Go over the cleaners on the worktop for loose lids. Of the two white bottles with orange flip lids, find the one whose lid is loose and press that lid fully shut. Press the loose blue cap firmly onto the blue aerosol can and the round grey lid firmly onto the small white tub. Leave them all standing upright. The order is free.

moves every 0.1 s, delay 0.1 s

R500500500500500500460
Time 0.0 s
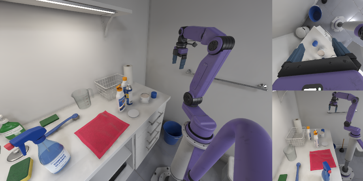C531 R578552431509599513519511403094e585510359

R495501498500497500460
R486502495501492499460
R475504492502485498500
R464505488503478498460
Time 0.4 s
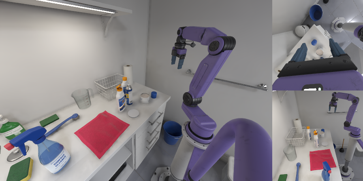C531 R573553430509598515528512405061e585510358

R456506486503473498460
R453507485503472497460
R453507484503472497460
R452507483503471498460
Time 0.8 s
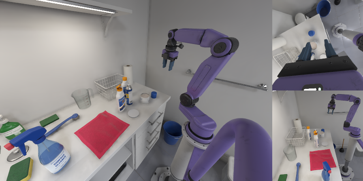C531 R551556422505597524568514428015e586511353

R452507484503471498484
R452507484503471497500
R452507483503471497500
R452507483504471498500
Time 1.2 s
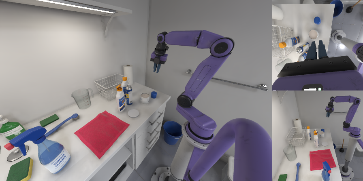C531 R532559415498596529591513461000e585511355

R451507484504472498500
R451507483503472498500
R452507483503471497500
R452507483503471497500
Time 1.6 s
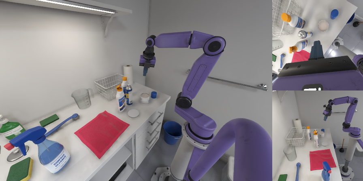C531 R508563406488594531599509511000e576510360

R451507483503471498500
R451507482503471498500
R453507483503472498500
R455506484503474498500
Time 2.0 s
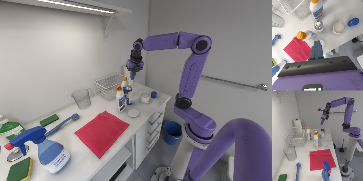C531 R489565399479594529587504548000e567510362

R464505487503479498500
R475504490502485499500
R486502495501491500500
R495500498
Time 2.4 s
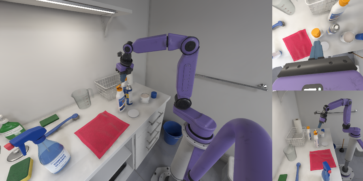C531 R475568394474593526570500572000e556510364

hold
hold
R500501501
R494504507
R487507513
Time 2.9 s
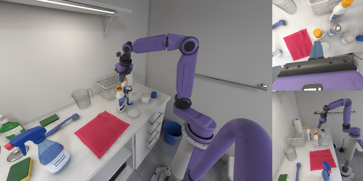C531 R474568393474593525569500573000e555511364

R482510518
R481512519
R487515513
R495518505
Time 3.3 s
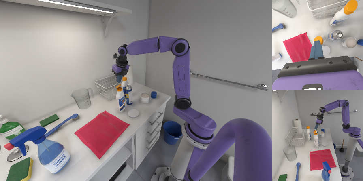C531 R466573401474593525569500572000e545513368

R502517500
R506514497
R506511497
R505511498
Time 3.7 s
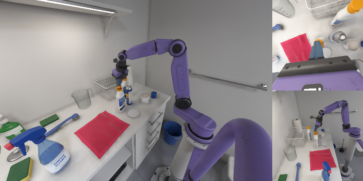C531 R467580401474593525569500572000e546513368

R503510499
R502511499
R501514499
R501517499
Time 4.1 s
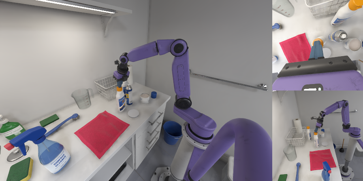C531 R468582401472592526569500573000e546513368

hold
hold
R502507499
R505500496498500498540
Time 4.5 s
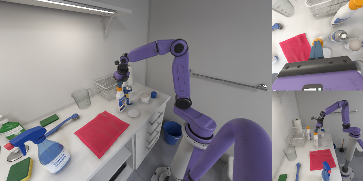C531 R468582400473593526569500573000e547513368

R512496489499502499540
R520495481500503499540
R525506476499503499540
R528521475499504500540
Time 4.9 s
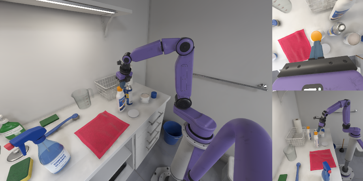C531 R475581394475593526571500570003e551511365

R527531480499505500540
R524536486499505499540
R520540493499505499535
R516543500499505499500
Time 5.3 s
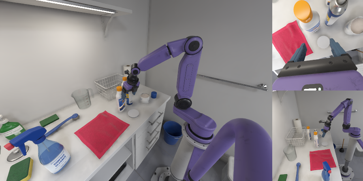C531 R487598387478594526577500564093e557510363

R513545505499505499500
R512545507499504499500
R509542507500503499500
R506538506500503500500
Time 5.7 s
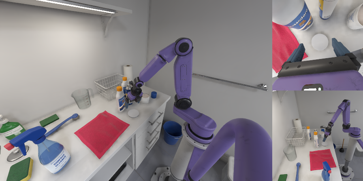C531 R492618389481594527580500559093e546513365

R503528503
R501519502
R499509501
hold
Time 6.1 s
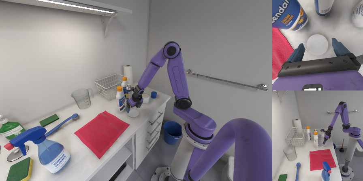C531 R493627390481594527581500558093e538516368

R500500500
R500500500
hold
hold
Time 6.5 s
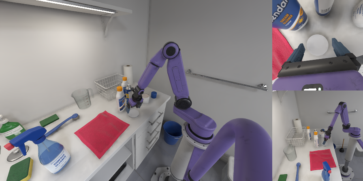C531 R493627390481594527581500558093e538516368

hold
hold
hold
R498505500
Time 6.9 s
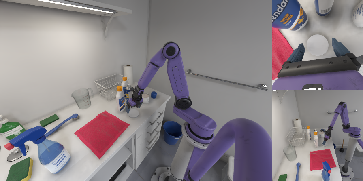C531 R493627390481594527581500558093e538516368

R497511499
R497513499
R499512500
R500511500
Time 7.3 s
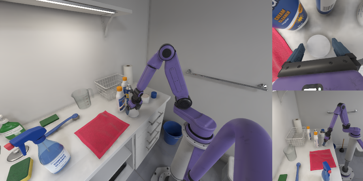C531 R492632390481594527581500558093e534518369

R500509499500500500460
R500506500500500500460
R500503500500500500460
hold
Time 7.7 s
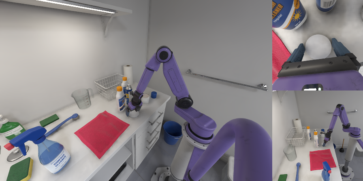C531 R492635390481594527581500558088e531520370

R500500500500500500490
R500500500500500500490
R500500500500500500490
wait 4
R501491501
R502481502
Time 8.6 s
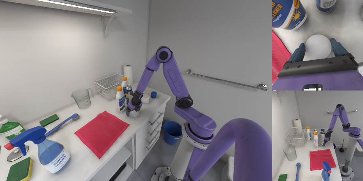C531 R492634390481594527581500558088e533519369

R505471506501502500500
R510462511501505500500
R515459515502507501500
R519460519502508501500
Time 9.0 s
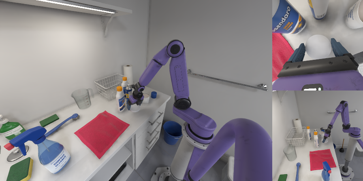C531 R495620394481594529584500554088e543514367

R524464525502509501500
R527471529503509501500
R531482532503509500500
R533493534503509500500
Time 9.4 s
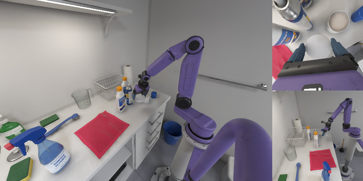C531 R508605407485592535591500540088e564510366

R530507532503508501500
R526517527503507501500
R520518519502506501500
R512513512501504501500
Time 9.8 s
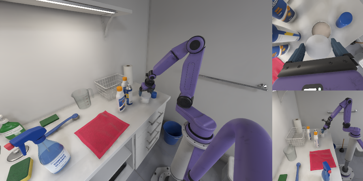C531 R519611419487591540595500530088e565510370

R505506506
hold
R500500500
R500500500
R500501501
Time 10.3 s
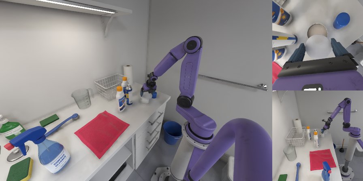C531 R521612421488591540596500529088e564510371

R498504508
R496507516500501499500
R496509519
R496509519
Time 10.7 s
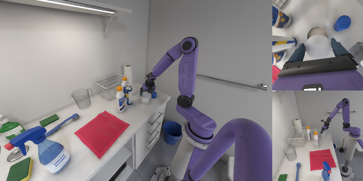C531 R519615427489591540596499528088e559512376

R496509516
R497507511
R498504508
R498502507
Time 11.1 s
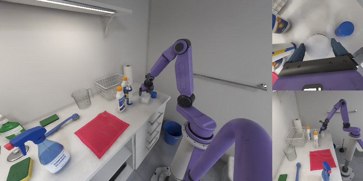C531 R518618432489591540596500528088e556514381

R499503504496500499500
R500505501492500498500
R500507500493500498500
R499507499496500499500
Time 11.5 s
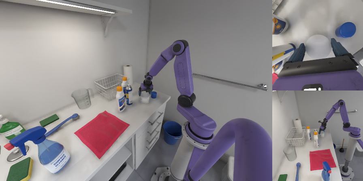C531 R518620433491594534596500528088e555515384

R500506499
R500509499
R500510499
R500511499
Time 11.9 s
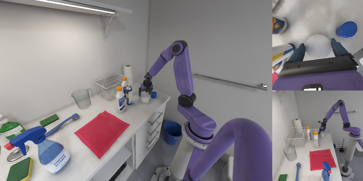C531 R517621433491594532596500528088e554515385

hold
hold
R500505499
R500500499
R500496499
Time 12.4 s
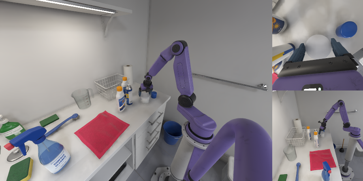C531 R518621433491594532596500528088e554515385

R499494499
R499495500
R500497500
hold
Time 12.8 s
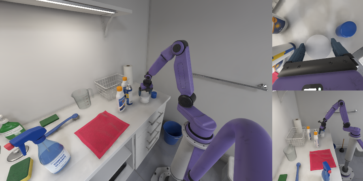C531 R517619433491594532596500528088e555515384

hold
R500502500
R500504500500500500510
R500503500
hold
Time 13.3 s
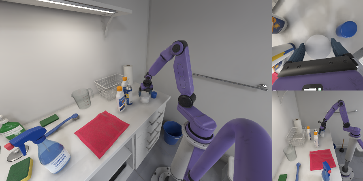C531 R517621433491594532596500528088e554515385

hold
hold
hold
hold
hold
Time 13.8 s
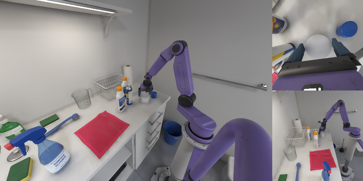C531 R517621433491594532596500528094e554515385

R503491497
R508482496500501500486
R518482503500506500500
R527486511501512500500
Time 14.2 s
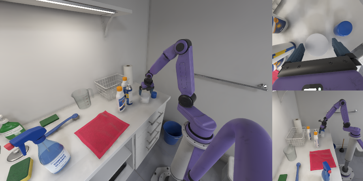C531 R520616432492594532597500526094e558514382

R533490518501516500500
R536494523501517500500
R535499523501517500500
R530504520501515500500
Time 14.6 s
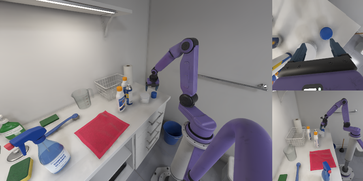C531 R535612441499594534600500502080e565512382

R519510514501509499500
R509514508
R503510503
hold
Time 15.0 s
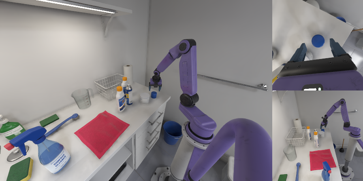C531 R542616447504594535600499491080e565514387

hold
hold
R501506506
R501512512
R501517510
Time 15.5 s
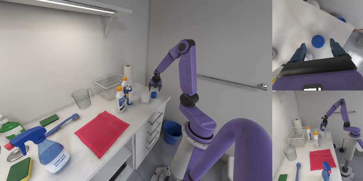C531 R542619448504594535600499491080e564515391

R501522506
R501525503
R500525500
R500520500
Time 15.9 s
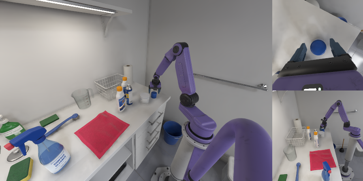C531 R543629451504594535600499491080e559520399

R500513500501500500460
R500507500501500500460
R500503500500500500460
hold
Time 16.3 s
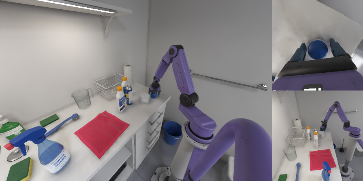C531 R543634451504593535600499491068e557522402

R500500500500500500460
R500500500500500500490
R500500500500500500490
R500500500500500500490
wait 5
R500491500
R499480499
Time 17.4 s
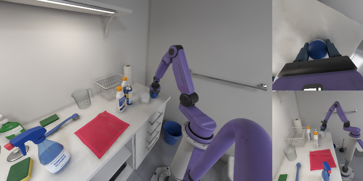C531 R543634451504594535600499491057e557522402

R495470497500497500500
R492461495500494500500
R489456492500492500500
R486455490499490500500
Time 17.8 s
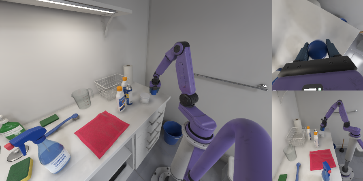C531 R540618449502593536600499497057e564514388

R483456488499489500500
R479459486500488500500
R473464482500488500500
R468470478500488500500
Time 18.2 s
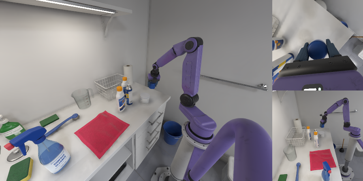C531 R532599443496593535599499514057e570511376

R465477475500489500500
R463482474500489500500
R461486473500489500500
R461487473500489500500
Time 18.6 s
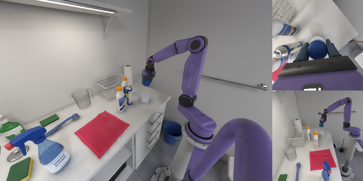C531 R518590433490593534596499529057e569510371

R463488474500490500500
R466489476500491500500
R475492482500493500500
R483494488500496500500
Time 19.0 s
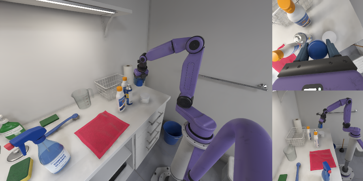C531 R500584420485593533589499545057e564510368

R492497494500498500500
hold
hold
hold
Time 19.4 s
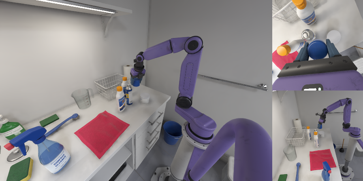C531 R497583418484593532588498548057e563510368

R500500500
R498500501
R491500504
R483500507
R474499510499500501500
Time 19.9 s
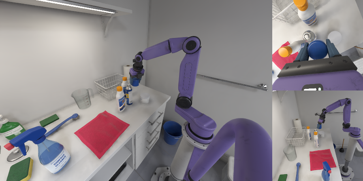C531 R494583419484593532588498548057e561510369

R469500512
R474507510
R484513507
R492516503
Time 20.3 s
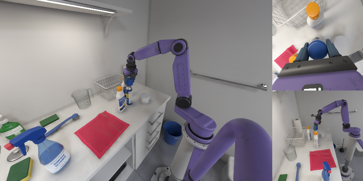C531 R482586423484594531588500547057e549513374

R497517500
R500515500
R501512500
R500510500
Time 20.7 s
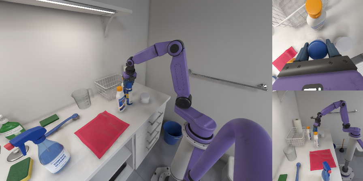C531 R482592423483594531588500548057e546514375

R500509500
R500510500
R500513500
R500513500
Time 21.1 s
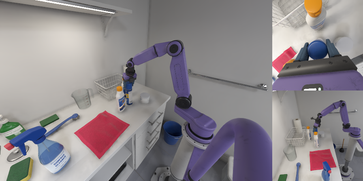C531 R482593423483593532588499548056e546514375

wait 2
R500506500
R500500500
R500496500
R500494500
R500494501
hold
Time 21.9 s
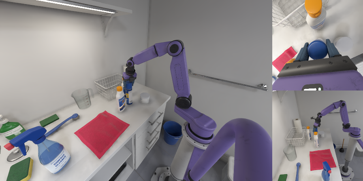C531 R482592423484594531588500548056e547514375

hold
hold
R500502499
R500505499500500500523
R500504500
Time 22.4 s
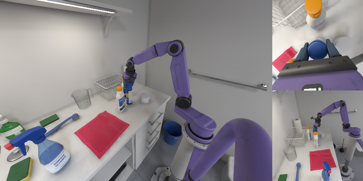C531 R482593423483594531588500548056e546514375

hold
hold
R500500500
hold
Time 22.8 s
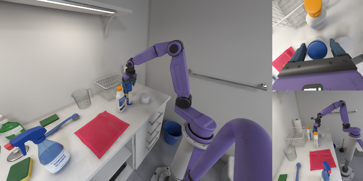C531 R482593424483594531588500547079e546514376

hold
hold
hold
R501491498
R502480496500500500514
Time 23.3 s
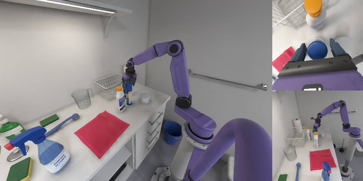C531 R482593423483594531588500547079e546514375

R505470493
R508464489
R515463484
R522465480
